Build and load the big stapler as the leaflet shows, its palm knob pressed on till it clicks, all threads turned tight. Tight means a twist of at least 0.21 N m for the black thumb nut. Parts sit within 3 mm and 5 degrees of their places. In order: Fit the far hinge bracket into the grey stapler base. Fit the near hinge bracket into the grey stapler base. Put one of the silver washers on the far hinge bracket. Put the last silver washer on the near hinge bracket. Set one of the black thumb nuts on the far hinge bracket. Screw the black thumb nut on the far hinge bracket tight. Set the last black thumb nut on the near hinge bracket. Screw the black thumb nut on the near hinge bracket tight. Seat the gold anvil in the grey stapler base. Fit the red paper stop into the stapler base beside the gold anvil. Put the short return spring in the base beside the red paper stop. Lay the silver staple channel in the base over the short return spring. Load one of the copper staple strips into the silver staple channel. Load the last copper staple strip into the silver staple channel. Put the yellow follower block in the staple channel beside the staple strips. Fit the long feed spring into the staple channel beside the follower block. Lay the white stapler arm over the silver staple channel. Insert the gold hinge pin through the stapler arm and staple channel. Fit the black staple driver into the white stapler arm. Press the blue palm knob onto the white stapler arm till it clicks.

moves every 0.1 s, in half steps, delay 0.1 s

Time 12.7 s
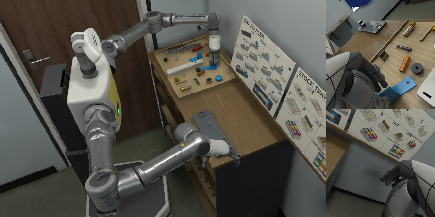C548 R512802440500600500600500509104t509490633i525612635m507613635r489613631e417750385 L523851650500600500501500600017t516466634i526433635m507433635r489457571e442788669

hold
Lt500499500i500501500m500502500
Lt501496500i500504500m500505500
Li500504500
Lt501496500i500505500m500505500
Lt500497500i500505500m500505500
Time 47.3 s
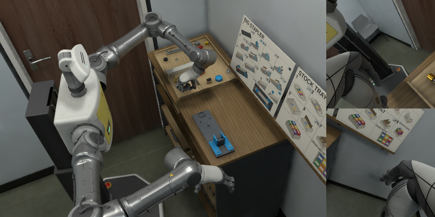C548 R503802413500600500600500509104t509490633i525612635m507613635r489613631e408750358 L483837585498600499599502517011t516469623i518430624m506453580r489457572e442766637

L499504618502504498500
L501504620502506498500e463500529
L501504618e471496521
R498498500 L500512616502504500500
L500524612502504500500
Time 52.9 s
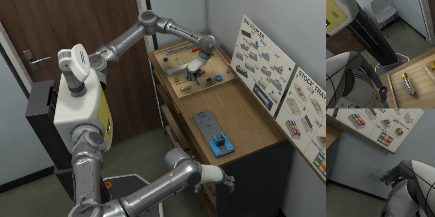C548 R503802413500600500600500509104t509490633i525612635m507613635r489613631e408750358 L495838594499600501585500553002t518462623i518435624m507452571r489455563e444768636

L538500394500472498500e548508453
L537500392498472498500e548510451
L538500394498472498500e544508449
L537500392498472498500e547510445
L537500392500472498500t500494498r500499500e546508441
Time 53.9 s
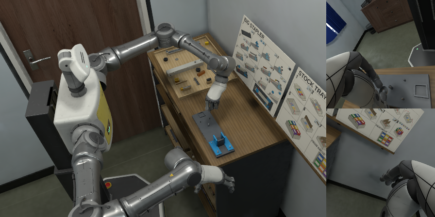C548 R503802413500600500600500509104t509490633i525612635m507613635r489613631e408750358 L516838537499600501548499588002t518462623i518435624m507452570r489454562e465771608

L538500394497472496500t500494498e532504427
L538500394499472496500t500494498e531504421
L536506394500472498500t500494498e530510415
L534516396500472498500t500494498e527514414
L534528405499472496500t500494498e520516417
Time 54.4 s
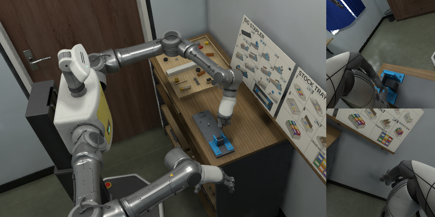C548 R503802413500600500600500509104t509490633i525612635m507613635r489613631e408750358 L525838512498600501528499596002t518462623i518435624m507452570r489454562e472771588

L526542428499480496500t500494498e512526433
L513550461497490496500t500494498e506534456
L504546487498496498500t500494498
L500536500t500494498
L498520502t500495498i501505498
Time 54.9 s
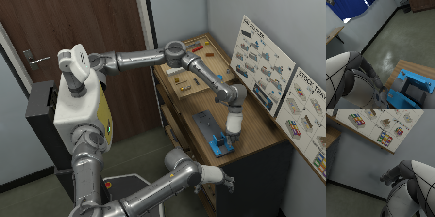C548 R503802413500600500600500509104t509490633i525612635m507613635r489613631e408750358 L530849499498600501516500599002t518462623i518435624m507452570r489454562e473777578

Lt500496499i501504499m500500501r500501501
Lt500496499m500500502r500501502
Lt499496498
Lt499496498m500500502r500501502
L496502501t499496498
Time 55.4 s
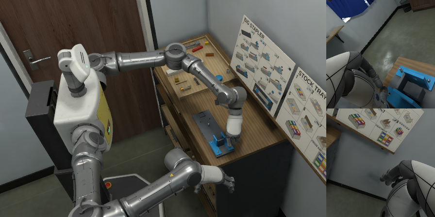C548 R503802413500600500600500509104t509490633i525612635m507613635r489613631e408750358 L530851499499600501516500599002t518462623i519435624m507452572r489455564e473778578

L496508499t499496499
L496512499t499496499
L498512498t499496499
L498508500t499496499
Lt499496498
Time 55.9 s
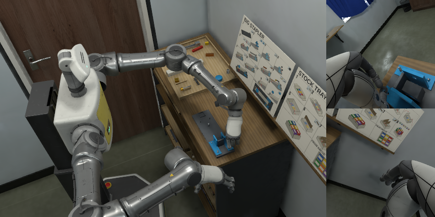C548 R503802413500600500600500509104t509490633i525612635m507613635r489613631e408750358 L530854499499600501516500599002t518461623i519434624m507452573r489456565e473780577

Lt499496498
Lt499496498
Lt499496499
Lt499496499
L496498501t499496499
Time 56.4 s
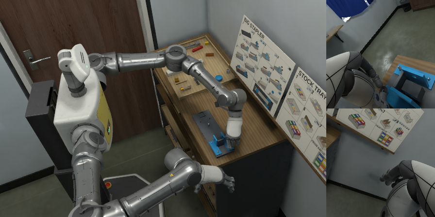C548 R503802413500600500600500509104t509490633i525612635m507613635r489613631e408750358 L530854499499600501516500599002t518461623i519434624m507452573r489456565e473780577

Lt499496499
L498498500t499496499
L498498500t499496499
Lt499496499
Lt499496498
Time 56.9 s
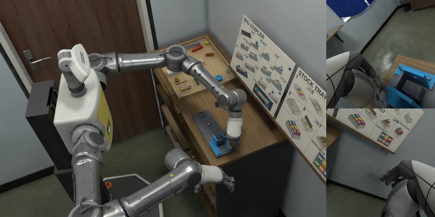C548 R503802413500600500600500509104t509490633i525612635m507613635r489613631e408750358 L530854498499600501516500599002t518461623i519434624m507452573r489456565e473780577

Lt499496498
L496498503498500498500t499496498
Lt499496499
L498500500t499496499
L500502498498500500500t499496499
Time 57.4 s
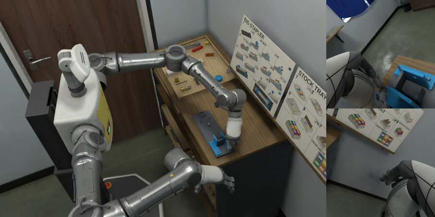C548 R503802413500600500600500509104t509490633i525612635m507613635r489613631e408750358 L530854498500600500516500599002t518461623i519434624m507452573r489456565e473781578

L498504498t499496499
L498504498t499496499
L496504501t499496498
L496504503t499496498
L496506503t499496498
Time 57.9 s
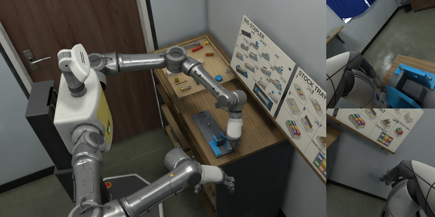C548 R503802413500600500600500509104t509490633i525612635m507613635r489613631e408750358 L530855498499600499516501599002t518462623i519435624m507452573r489456565e473782577

L496508501t499496498
L496508501t499496498
L496508503t499495499
L496506503t499495499
L496504503t499495499
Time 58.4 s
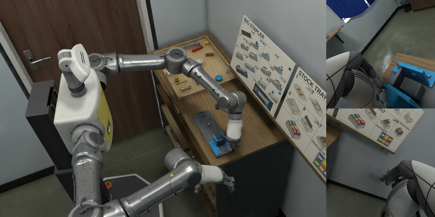C548 R503802413500600500600500509104t509490633i525612635m507613635r489613631e408750358 L530858498499600499516501599002t518462623i519435624m507452573r489456565e473784576

Lt499496498
L496500501t499496498
Lt499495498
Lt499495498i500504498
Lt500496499i500503499
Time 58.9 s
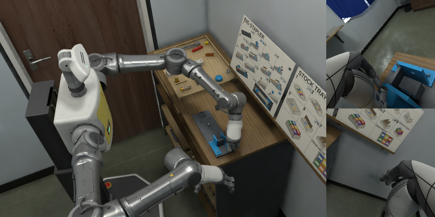C548 R503802413500600500600500509104t509490633i525612635m507613635r489613631e408750358 L530858498499600499516501599002t517462623i519435624m507452573r489456565e473784576

Lt500499500i500501500
Lt500501500i501500500
Li500499500
Lt500501500i500498500
Lt500502500
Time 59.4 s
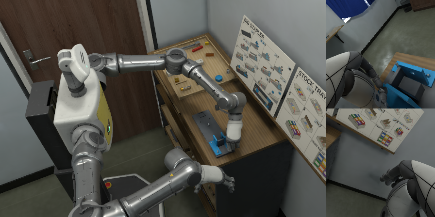C548 R503802413500600500600500509104t509490633i525612635m507613635r489613631e408750358 L530858498499600499516501599003t517463623i519435624m507452573r489456565e473784576

Lt499504500i499496500
Lt499506500i499494500
Lt499505500
Lt499504500i500496500
hold
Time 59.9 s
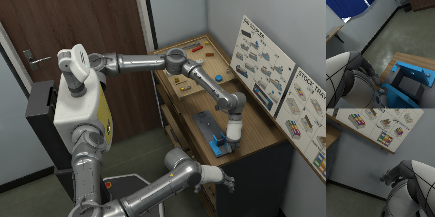C548 R503802413500600500600500509104t509490633i525612635m507613635r489613631e408750358 L530858498499600499516501599012t516469622i518428623m507452573r489456565e473784576

Li501502500
L498492502
L496472503
L495448505t500500501i499501500m500500501r500500501e503466506
L483424517500504500500t500498500i499501500m500501504r500501504
L467414532500508500500m500501505r500501505
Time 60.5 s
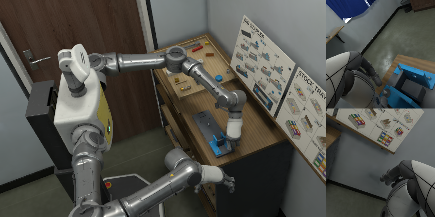C548 R503802413500600500600500509104t509490633i525612635m507613635r489613631e408750358 L530852498500600499516501599012t516470623i518430623m507452574r489456566e473777580

L447428556500512500500m500500505
Re508504501 L432450573500514500500r500500502e477462589
L424474585500512502500e470474595
L422490585500512502500t500499500m500500501r500500501e464480592
L418500586500512502500
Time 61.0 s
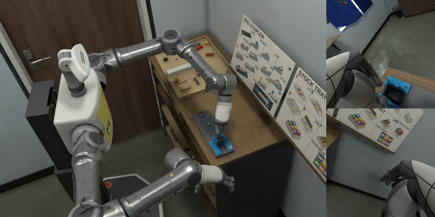C548 R503802413500600500600500509104t509490633i525612635m507613635r489613631e408750358 L515838514501600499526501597010t517468623i518431624m507453579r489457571e466767603

L420500586500514502500
L418500586500514502500
L420500586500514502500e447492579
L421500589500512502500e446490573
L425500591501512504500e440490572
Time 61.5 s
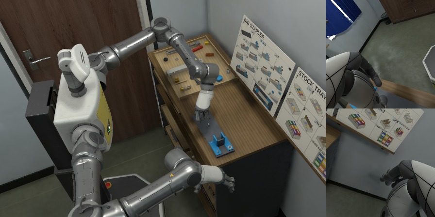C548 R503802413500600500600500509104t509490633i525612635m507613635r489613631e408750358 L496838536501600499537500593009t517467623i518431624m507453580r489457571e453764626

L428502594501512504500e437494568
L432502596500514502500e436494562
L438500598500514502500e433494559
L443500604500514502500e431494555
L450500607500512502500e432492549
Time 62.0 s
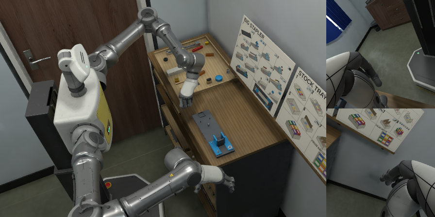C548 R503802413500600500600500509104t509490633i525612635m507613635r489613631e408750358 L479838559500600499546501589009t517467623i518431624m507453580r489457571e435762643

L454502608502512502500e432490543
L461500611502512502500e437492536
L467500612500514502500e441494531
L476500614500514502500e446494526
L480502615502512502500e453496521
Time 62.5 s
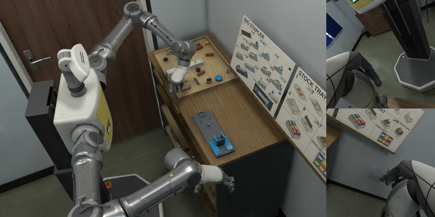C548 R503802413500600500600500509104t509490633i525612635m507613635r489613631e408750358 L469838587500600499556501583009t517467623i518431624m507453580r489457571e418759652

L486502616502512502500e464496515
L492500615502512500500
L499500616502514500500
L502500615502514502500
L504502615502512502500
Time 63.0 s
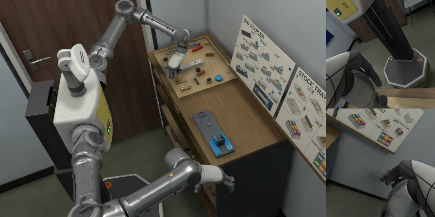C548 R503802413500600500600500509104t509490633i525612635m507613635r489613631e408750358 L468838616501600499564500576009t517467623i518431624m507453580r489457571e409759656

L509500616502512500500e508506499
L511500616502512500500e513504496
L511500616502514500500
L510502614502514500500
L510504614502512502500
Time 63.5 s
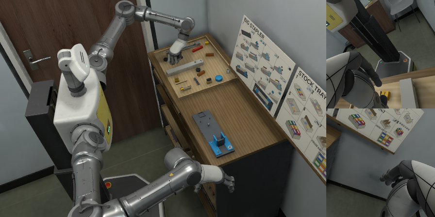C548 R503802413500600500600500509104t509490633i525612635m507613635r489613631e408750358 L471838645501600498572501569009t517467623i518431624m507453580r489457571e411761655

L510512612504512501500
L509524608504514499500
L508548592504514499500
L505566572502512500500e559554475
L502566542502508500500e545546478
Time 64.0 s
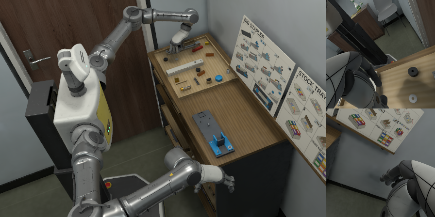C548 R503802413500600500600500509104t509490633i525612635m507613635r489613631e408750358 L474845671500600499579501561009t517467623i518431624m507453580r489457571e422772651

L500554520
L497530505504502499500
L498510500
hold
hold
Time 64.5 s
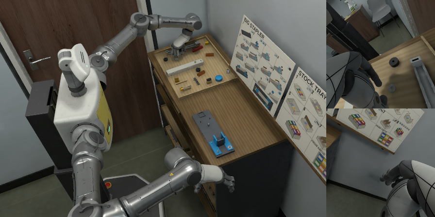C548 R503802413500600500600500509104t509490633i525612635m507613635r489613631e408750358 L474855675500600500581500559009t517467623i518431624m507453580r489457571e425776650

hold
hold
L497498496
L497498496
hold
hold
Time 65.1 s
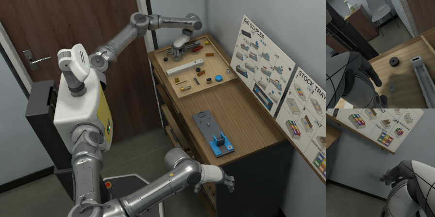C548 R503802413500600500600500509104t509490633i525612635m507613635r489613631e408750358 L474855675500600500581500559009t517467623i518431624m507453580r489457571e425776650

L488506500
L480514502
L474524503
L478528502
L486528499
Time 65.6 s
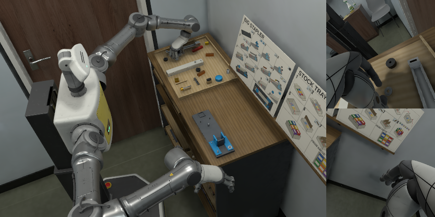C548 R503802413500600500600500509104t509490633i525612635m507613635r489613631e408750358 L470860676500600500581500559009t517467623i518431624m507453580r489457571e422777651

L494522499
L498514498
hold
L500502498500502500500
Li500500501
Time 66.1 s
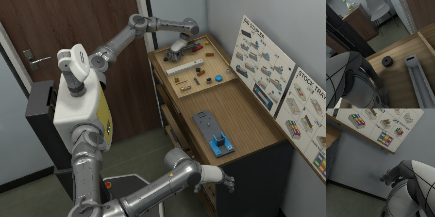C548 R503802413500600500600500509104t509490633i525612635m507613635r489613631e408750358 L470862676500600500581500559009t517467622i518431623m507453580r489457571e423779651

Lt500498500i500501501
Lt501495500i500504501
L498500500
Lt501495500i500504500
Lt501495500i501505500
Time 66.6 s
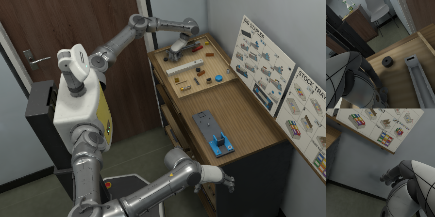C548 R503802413500600500600500509104t509490633i525612635m507613635r489613631e408750358 L469862675500600500581500558002t518462622i518434624m507453580r489457571e423779651

L500498500t501495500i501505500
Lt500498499i500502499
Lt501495497i501505497m500500498r500499497
Lm500500496r500500497
Lt501494498i501506498r500500497
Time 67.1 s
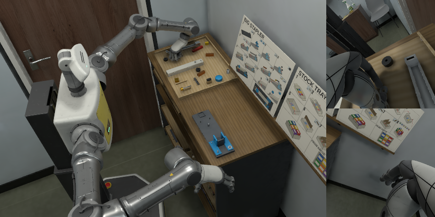C548 R503802413500600500600500509104t509490633i525612635m507613635r489613631e408750358 L470862676500600500581500558001t518462622i519435624m507453578r489456569e423779651

Lm500500497r500500497
Li501505498m500500497r500500497
Lt500496499i500504499m500500497r500500497
L498498498r500499498
L498492498
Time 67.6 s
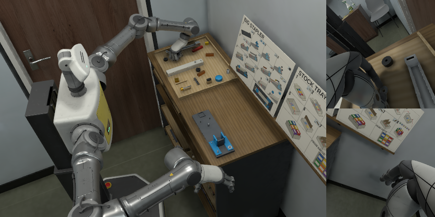C548 R503802413500600500600500509104t509490633i525612635m507613635r489613631e408750358 L470862676500600500581500558001t518462623i518435624m507453573r489456564e423779651

L498484498t501495498r500499500
L498476500
L498468498500498500500
L497448494500494500500
L501426484500486500500
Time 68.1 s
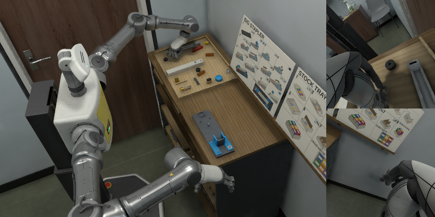C548 R503802413500600500600500509104t509490633i525612635m507613635r489613631e408750358 L470855675500600500580500559001t518461622i518435625m507453573r489455564e420775652

L507416460500478500500
L513420435498472500500
L521440411498470500500e484458503
L524464396498468500500i501505498
L527484388498468500500i501506497m500499500
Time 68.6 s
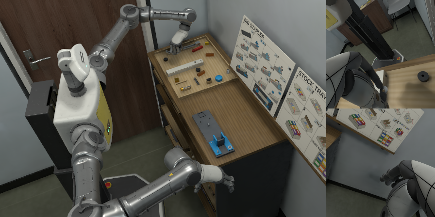C548 R503802413500600500600500509104t509490633i525612635m507613635r489613631e408750358 L474839658500600501564499576001t518461622i518435625m507453573r489455564e414764655

L526494384498468500500t501494498m500499499r500500499
L526498384498468500500m500499498r500499498
L526498384498468500500e508494497
L526498384498468498500m500500498e511494496
L528498383498468498500e513492494
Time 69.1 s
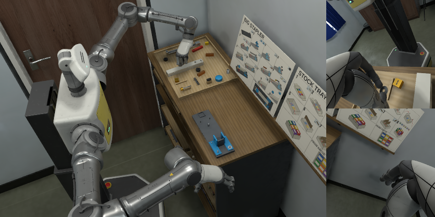C548 R503802413500600500600500509104t509490633i525612635m507613635r489613631e408750358 L481838629499600501541499591002t518461623i518435624m507452570r489454563e413761654

L526500386496468499500e517498493
L526500386496468499500e521498490
L526500384498468498500
L528500383498468498500
L528500383498468498500
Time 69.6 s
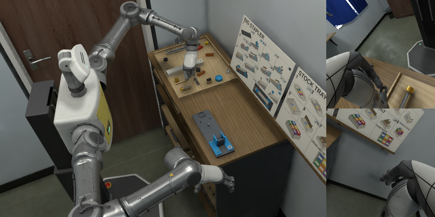C548 R503802413500600500600500509104t509490633i525612635m507613635r489613631e408750358 L488838600499600500514500599002t518461623i518435624m507452570r489454563e418760652

L526500384498470498500e539498481
L526498386498468498500e546494475
L526498386497468496500e550490471
L528500383497468496500
L528500383500468498500
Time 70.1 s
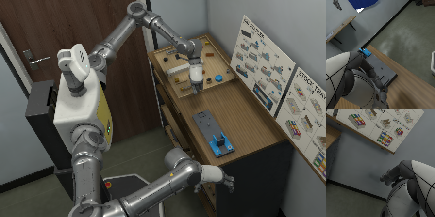C548 R503802413500600500600500509104t509490633i525612635m507613635r489613631e408750358 L495838571499600500487500599002t518461623i518435624m507452570r489454563e429758646

L528500385500468498500
L526500386499468496500
L526500386497470496500e567492441
L524498384497470496500e568504437
L524498384497470496500
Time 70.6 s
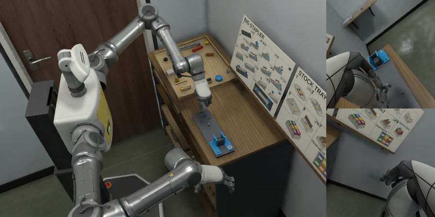C548 R503802413500600500600500509104t509490633i525612635m507613635r489613631e408750358 L502838542500600500460500592002t518461623i518435624m507452570r489454563e446756632

L523500382497468496500
L526500384498468498500
L528500385498468498500
L528504385499468496500
L527510388499468496500e557552400
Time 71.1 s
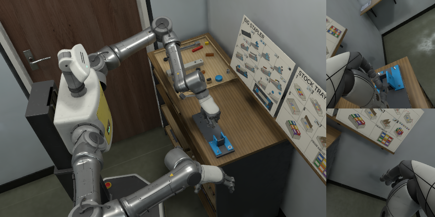C548 R503802413500600500600500509104t509490633i525612635m507613635r489613631e408750358 L509838512500600500436500577002t518461623i518435624m507452570r489454563e462768613

L524526394499470496500e551556397
L520542407499472496500e538564406
L512554441498480498500e522566433
L503554473e508554466
L499544496500498498500
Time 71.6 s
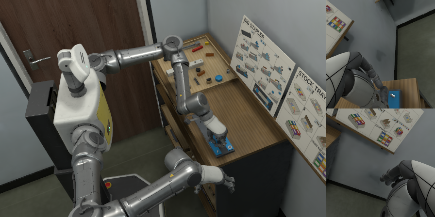C548 R503802413500600500600500509104t509490633i525612635m507613635r489613631e408750358 L514848493500600499423500563002t518461623i518435624m507452570r489454563e469781595

L498528500t500495499
L498514502t500497499i501505497m500500501
Lt500496499m500500502r500501501
Li501504498m500500503r500501502
hold
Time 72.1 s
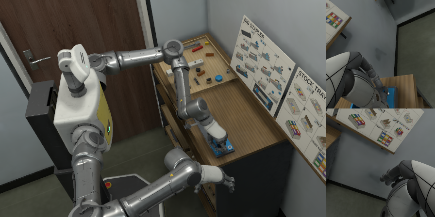C548 R503802413500600500600500509104t509490633i525612635m507613635r489613631e408750358 L514853493501600500423501563002t517462623i519435623m507452572r489455564e469784594

hold
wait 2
L497496505
hold
L498498502
hold
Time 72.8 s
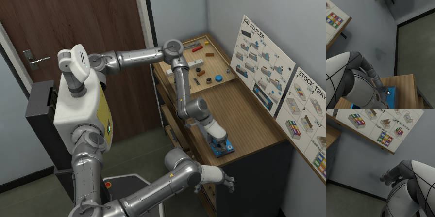C548 R503802413500600500600500509104t509490633i525612635m507613635r489613631e408750358 L514852494501600500423501563002t517462623i519435623m507452573r489455564e469784594

hold
hold
L500500502500500502500
L502504502501500504500
L502504502501500504500
L502504502
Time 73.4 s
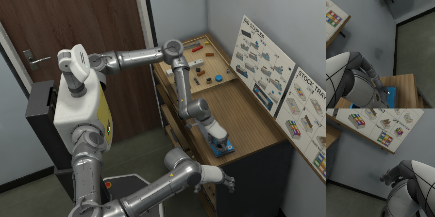C548 R503802413500600500600500509104t509490633i525612635m507613635r489613631e408750358 L514853494499600500423499563002t517462623i519435623m507452573r489455564e470784594

L502502500
L500504500
L500504500
L500504502
L498504502
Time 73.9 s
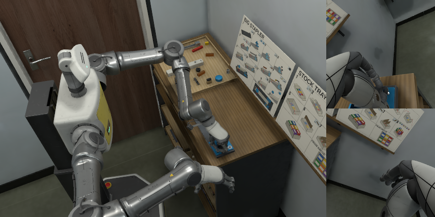C548 R503802413500600500600500509104t509490633i525612635m507613635r489613631e408750358 L515855493499600500423499563002t517462623i519435623m507452573r489455564e470785593

L496506503
L496508503
L496508503
L496508503
L498508500t501495498i500503499m500501501r500500501
